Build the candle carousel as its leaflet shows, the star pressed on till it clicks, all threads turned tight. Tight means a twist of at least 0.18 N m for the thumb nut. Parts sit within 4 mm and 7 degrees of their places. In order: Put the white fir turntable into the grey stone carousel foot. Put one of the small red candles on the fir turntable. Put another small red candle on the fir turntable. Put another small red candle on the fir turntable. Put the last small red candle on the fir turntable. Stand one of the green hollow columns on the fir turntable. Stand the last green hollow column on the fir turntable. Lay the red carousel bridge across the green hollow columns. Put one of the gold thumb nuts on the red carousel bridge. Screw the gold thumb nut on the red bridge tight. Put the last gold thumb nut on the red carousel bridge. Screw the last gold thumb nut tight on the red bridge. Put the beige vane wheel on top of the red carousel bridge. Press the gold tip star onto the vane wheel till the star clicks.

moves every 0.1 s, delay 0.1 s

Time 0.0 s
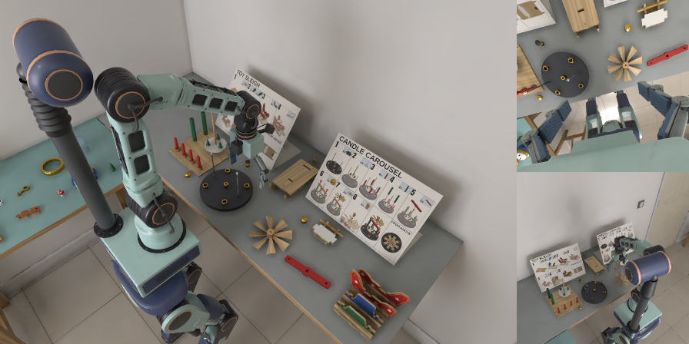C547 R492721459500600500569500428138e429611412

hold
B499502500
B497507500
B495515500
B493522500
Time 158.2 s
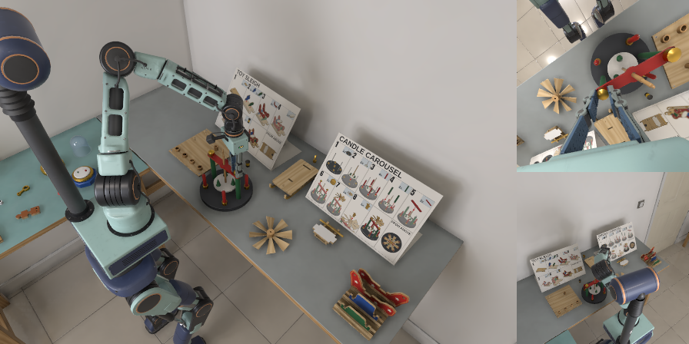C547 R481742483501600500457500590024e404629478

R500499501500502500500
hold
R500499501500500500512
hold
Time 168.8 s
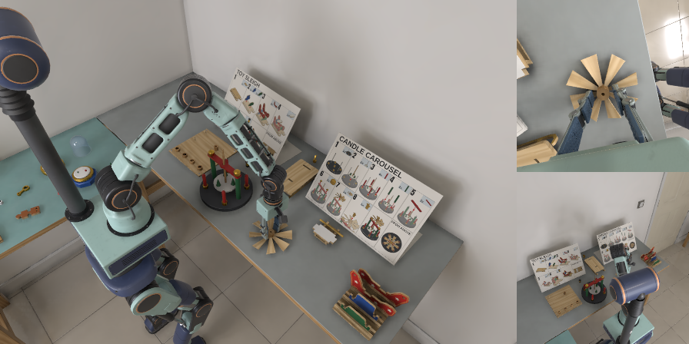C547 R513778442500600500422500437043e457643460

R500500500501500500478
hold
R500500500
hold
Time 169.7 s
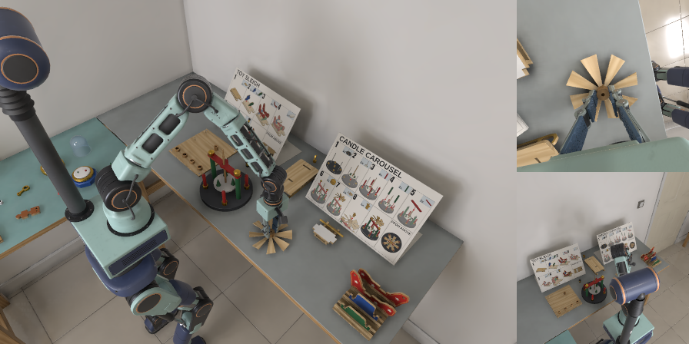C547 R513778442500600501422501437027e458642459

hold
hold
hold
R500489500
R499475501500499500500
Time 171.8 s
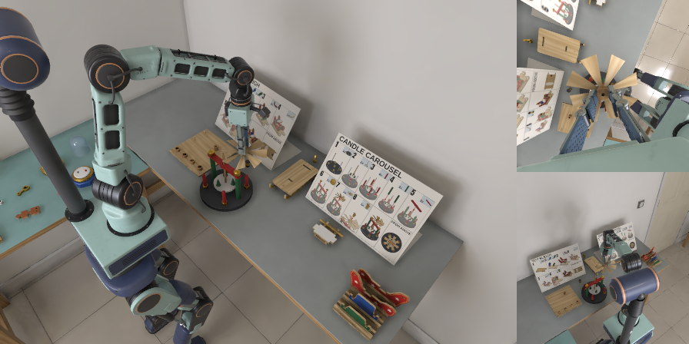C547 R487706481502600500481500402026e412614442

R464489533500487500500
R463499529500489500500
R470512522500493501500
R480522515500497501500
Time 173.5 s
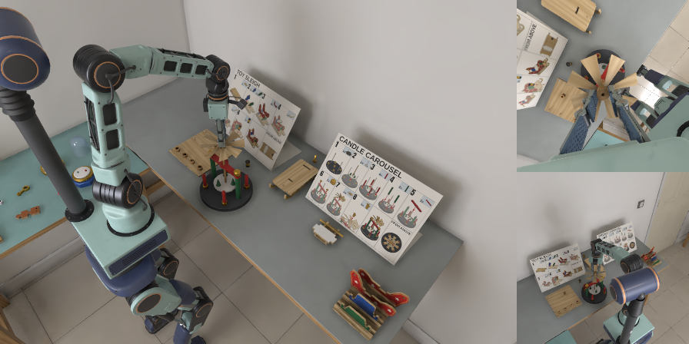C547 R468715496500600501501501400026e408613441

R500508500
R500506500
R500505500
R500503500
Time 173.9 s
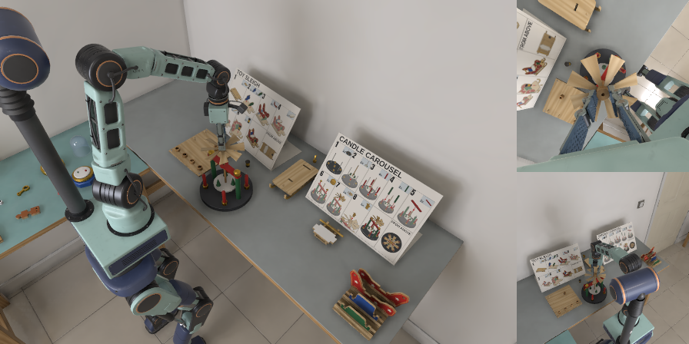C547 R468719496500600501501501400026e408613443

hold
hold
hold
R500507500
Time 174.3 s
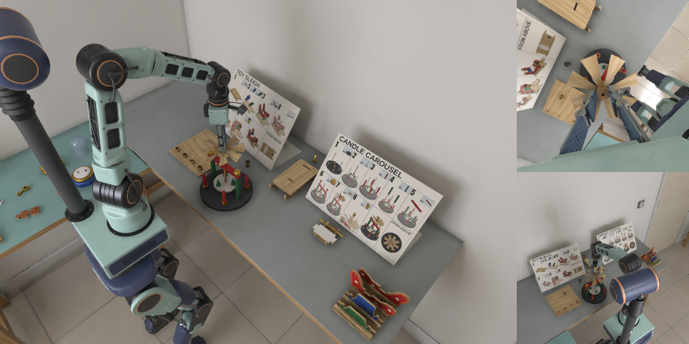C547 R468720496500600501501501400026e408613443

R500514500
R500516500
R500512500e499502508
R500508499
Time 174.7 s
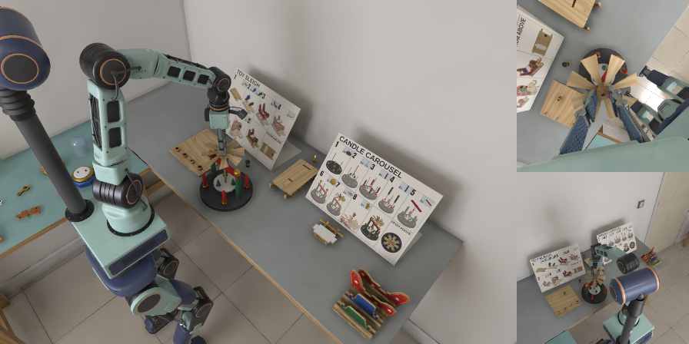C547 R468725497499600501501501400026e409614445

R500505500
hold
hold
R500500500500500500513
hold
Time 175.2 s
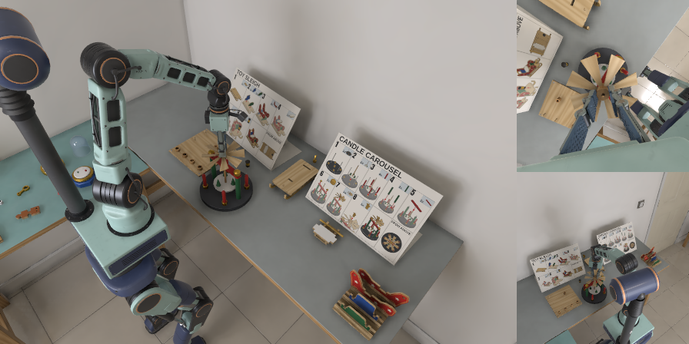C547 R468727497500600501501501400026e409614447

hold
hold
R500499500
R500491500
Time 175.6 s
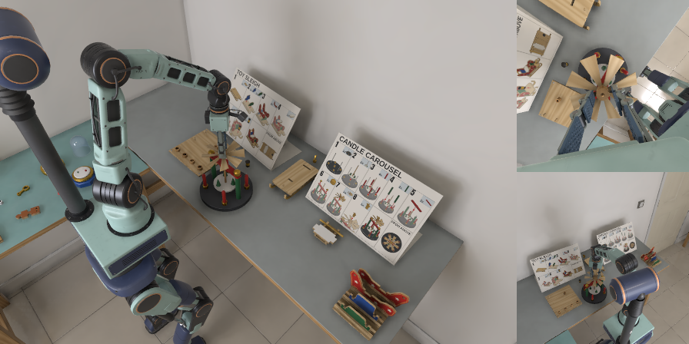C547 R468727496499600501501501400040e409615447

R500481500
R500477500
R500479500
R500487500
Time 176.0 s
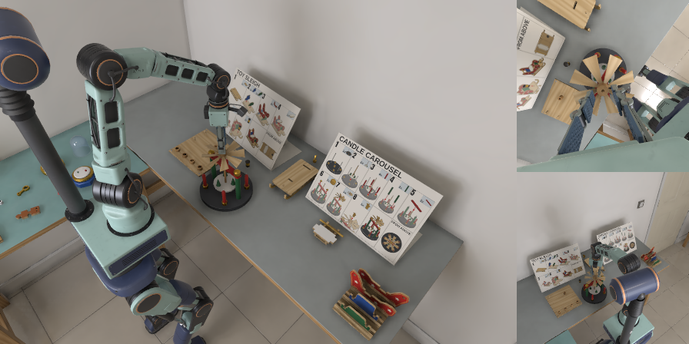C547 R468721496500600501501501400040e408614444

hold
hold
hold
B501499500
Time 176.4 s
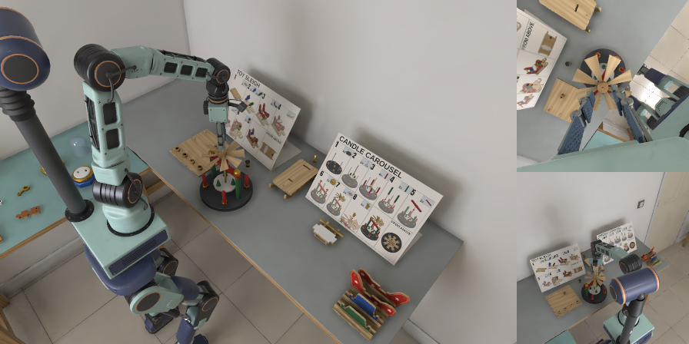C547 R468717496500600501501501400040e408613442

B504495500
B508489501
B512483502
B516477502
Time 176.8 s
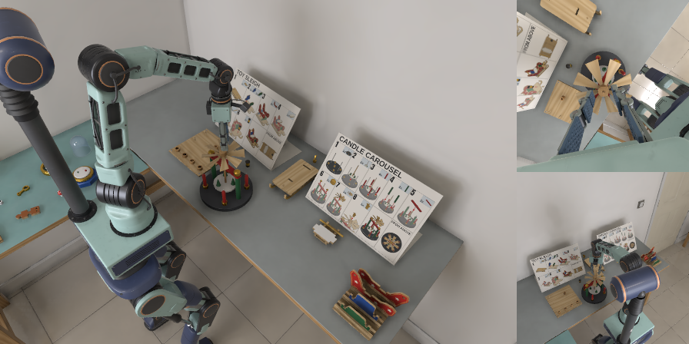C547 R472717496500600501501501400040e410613442

B519473502
B522470503
B524467503
B525466503
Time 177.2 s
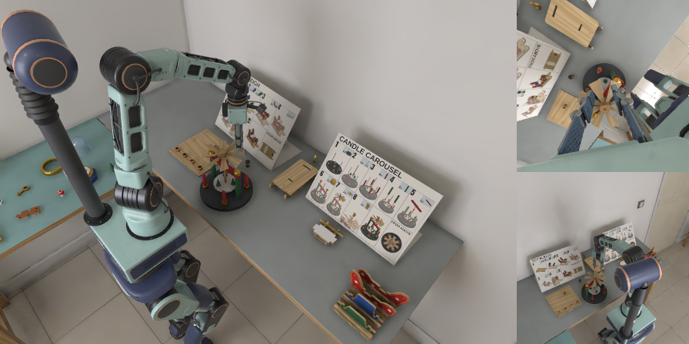C547 R486717494500600501502501400040e424613439

B526465503
B526465504
B525466504
B523468503
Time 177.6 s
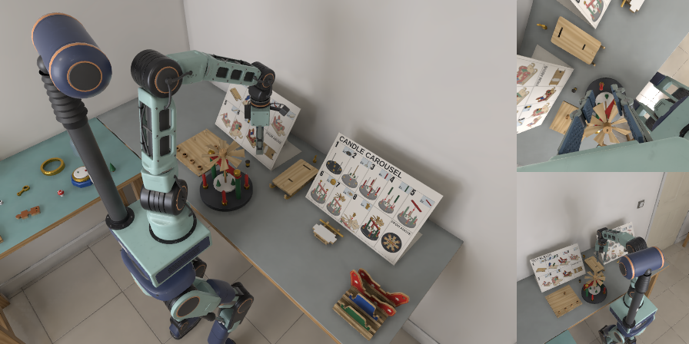C547 R504717491499600501503501400040e442613436

B520471502
B518475502
B514480502
B511485502
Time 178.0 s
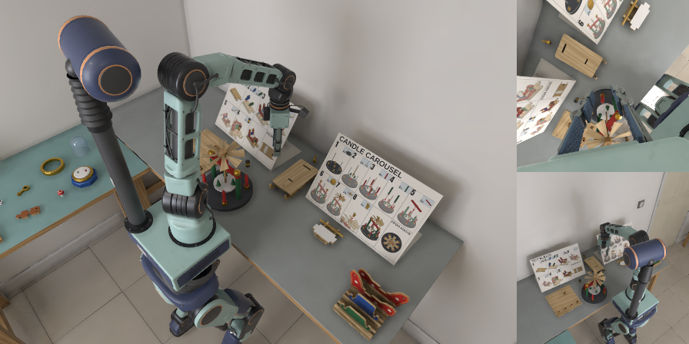C547 R518717489499600501504501400040e458613433

B507491501
hold
hold
hold
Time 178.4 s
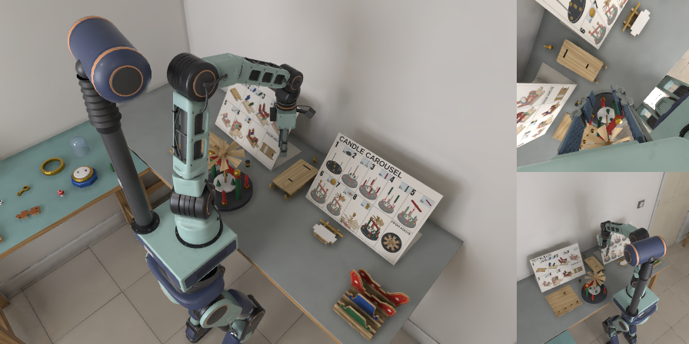C547 R522717489499600501504501400040e463613433

hold
hold
R503490503500497500500
R507480507500494500500
R518478518501489500500
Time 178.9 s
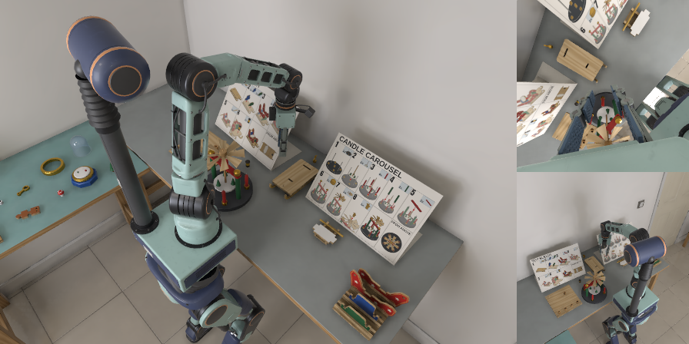C547 R522716489500600501506501400040e463613433

R528485529501484499500
R534497536501483499500
R534508536501483499500
R533518535502482499500
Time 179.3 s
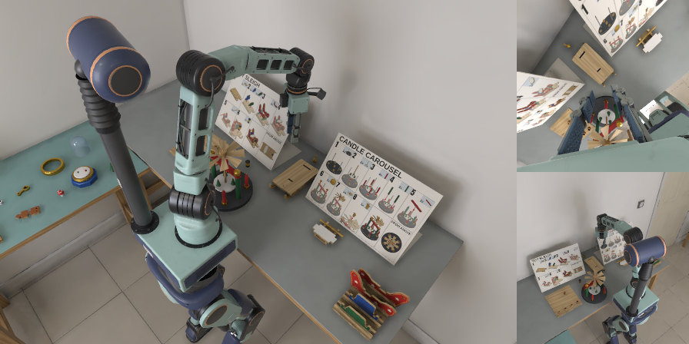C547 R533709500500600502526502403040e468617444

R529525533502483498500
R527531531502483498500
R524534529502483498494
R523537528502482498500
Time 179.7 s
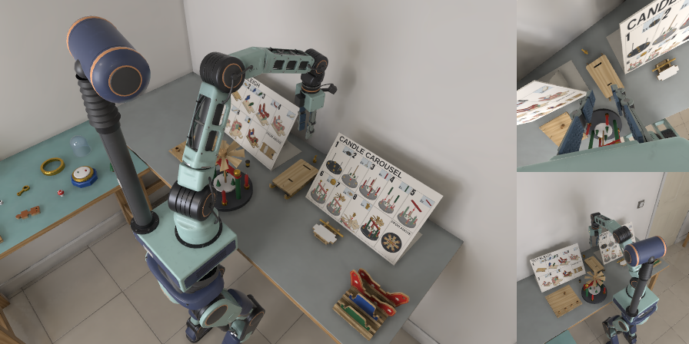C547 R546719515500600504551503414040e479627460

R522538528502483498500
R521540528502483498500
R520541526502483497500
R518542524502483497500
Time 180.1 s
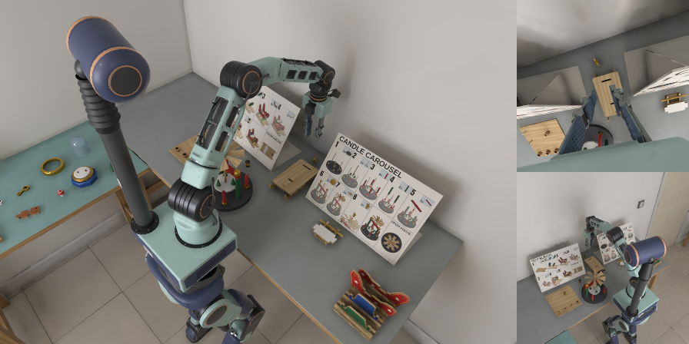C547 R555736528501600506571504430034e490639470

R516543522501483497500
R513544518501483498500
R510544515502484498500e513528512
R506538509502486498500
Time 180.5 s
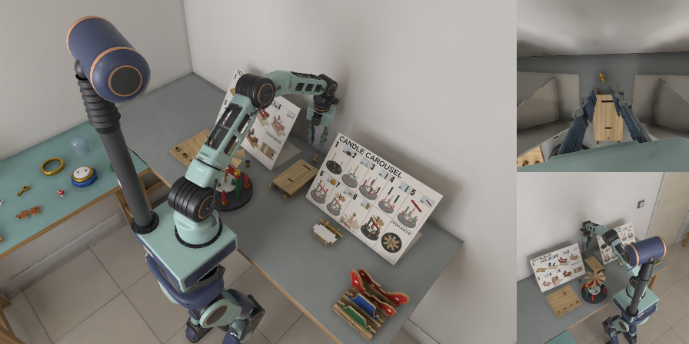C547 R562754537502600507587502451034e499654477

R502530505501489498500
R501521502501494498500
R501513500501498499500
R500506500
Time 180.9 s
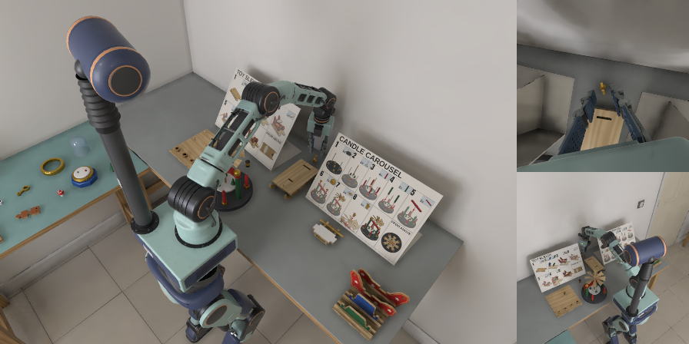C547 R564768540503600509594501466034e503661480

R500502500
hold
hold
R500504501500506500500
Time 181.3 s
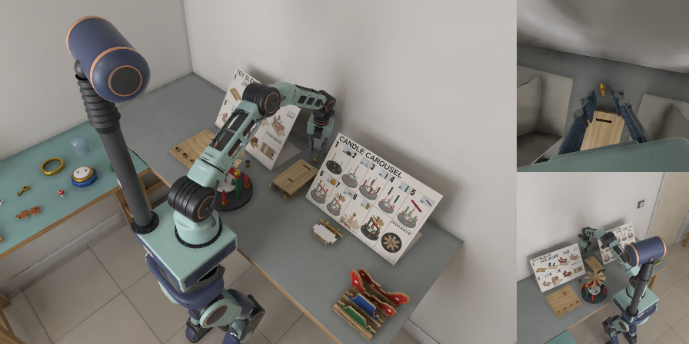C547 R564770540503599510594501466034e503662480

R499510502500511500500
R499520501500508500500
R500526500
R500521500
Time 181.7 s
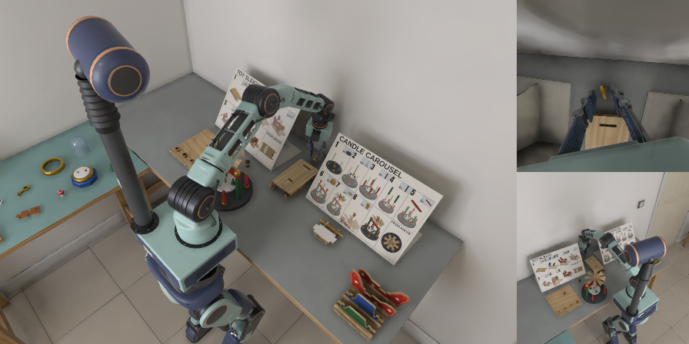C547 R564776540504599509590501456034e503664482

R500512501
hold
hold
hold
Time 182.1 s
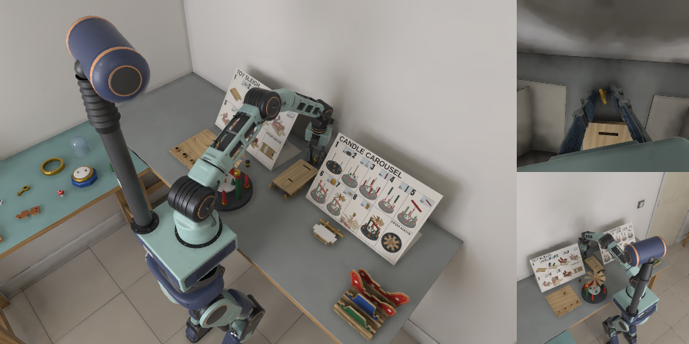C547 R564781540504599509590501456034e504668483

R500500500500500500475
hold
hold
hold
hold
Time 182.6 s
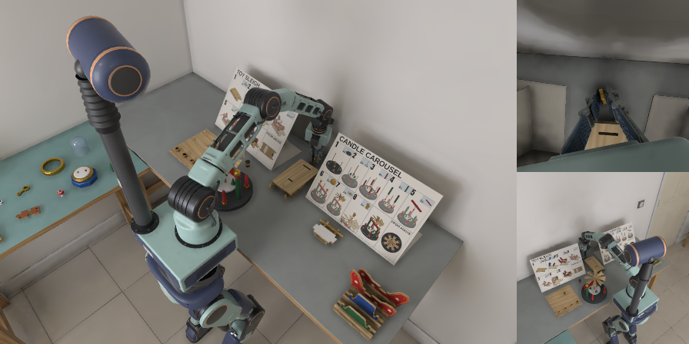C547 R564781540504599509590501456015e504668483

hold
hold
hold
Re496501503
Re492503507
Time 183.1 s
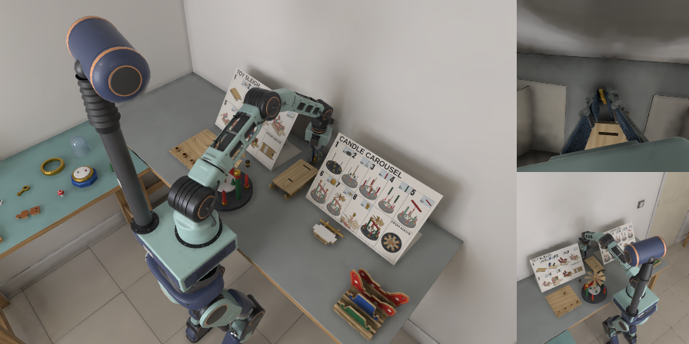C547 R564781540504599509590501456014e504668483

Re489505510
Re488505510
R500498500e489504509
R500487500
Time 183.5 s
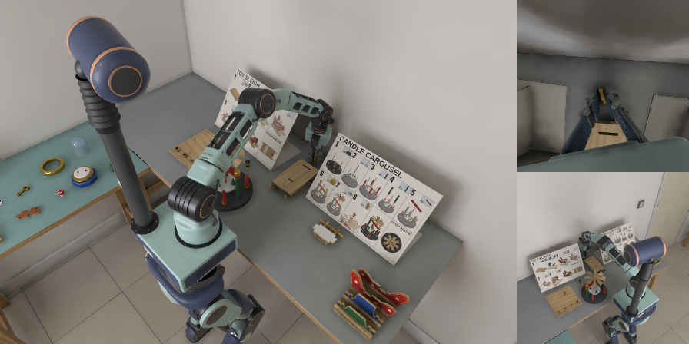C547 R564781540504599510590501456014e500669486

R500474500
R500459500
R499452499
R497447498
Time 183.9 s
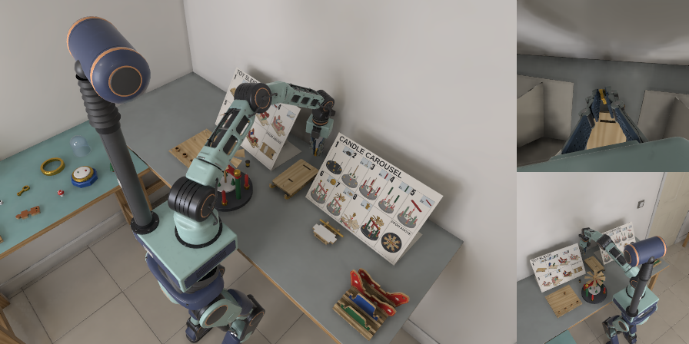C547 R563767540504599510590501456014e496664486

R493448496499499500500
R484451492
R475456488500499501500e474464487
R469462484500499501500e470463484
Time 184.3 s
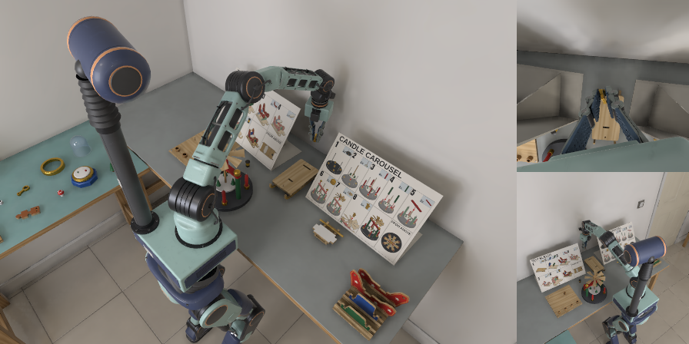C547 R558745538504599510590500457014e491651481

R465467482e470464480
R461469481499499500500e469466476
R459470481e469468473
R459472481499499501500e471471471
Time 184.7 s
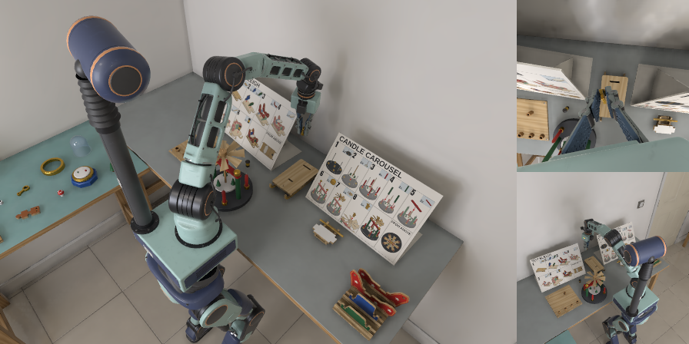C547 R542730530504599510591500459014e477634471

R460473482499499501500e474474470
R459473482499498501500e476476467
R458473483
R458474484
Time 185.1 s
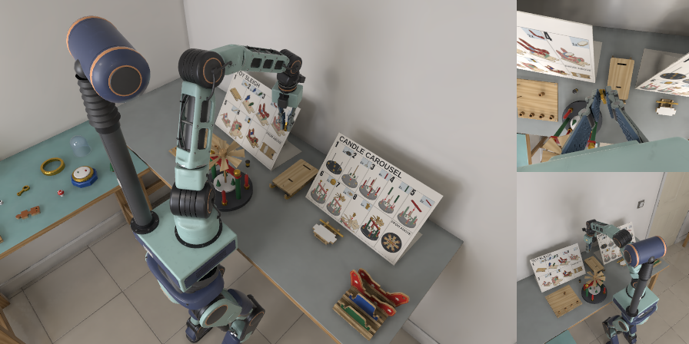C547 R524718521504599510592501461014e465622457

R457475484500499501500
R456477484
R455480483499499500500
R453484482499499500500
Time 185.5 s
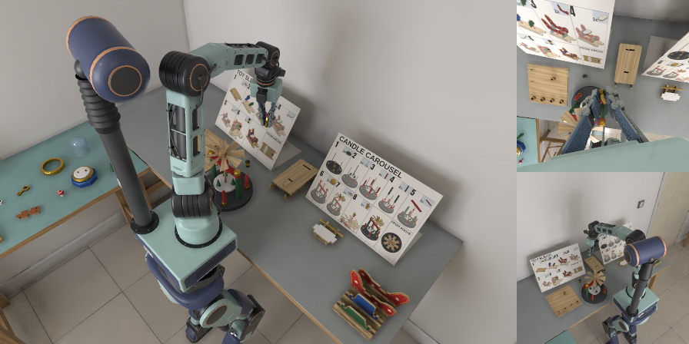C547 R505708514504599511592501462014e458614438

R453489480
R453494479499499501500
R452498478499498501500
R453505478
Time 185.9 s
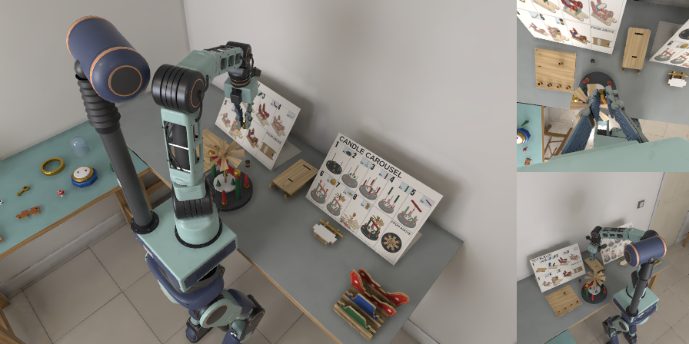C547 R485703505504599510593500463014e458611418

R458511480500499501500
R469519486
R480525491
R490525496
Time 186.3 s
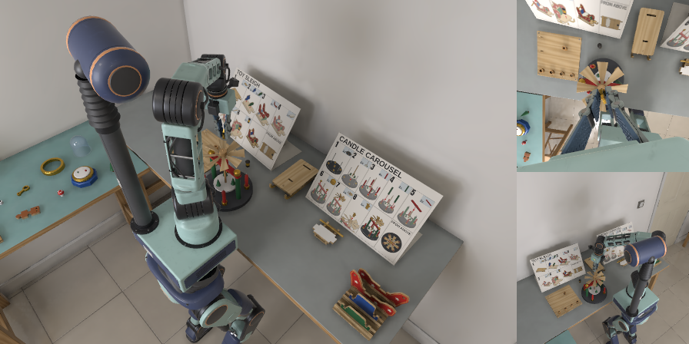C547 R469710497504599511593500464014e460612407

R497522499
R500515500
R500509500
R500504500
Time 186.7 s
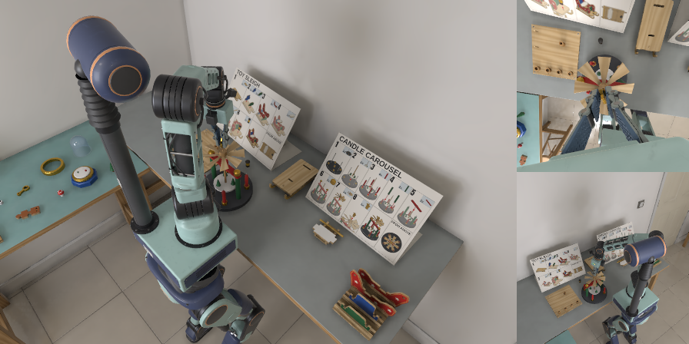C547 R467718496503599510593501464014e459611409

hold
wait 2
R500501500
R501503501499500500500
R501505501
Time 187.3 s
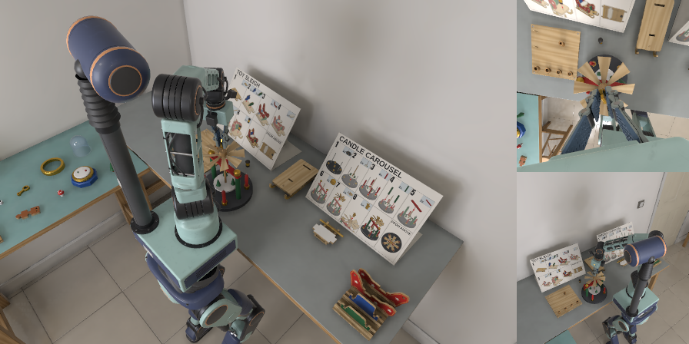C547 R467719496503599510593501464014e459611410

R500505501
R500505500
R500505500
R500505500
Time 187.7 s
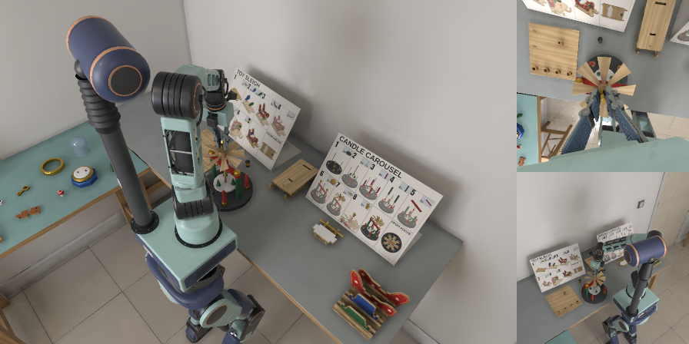C547 R468721496503600509593501464014e458611412

R500505500
R500505500
R500504500
R500506499
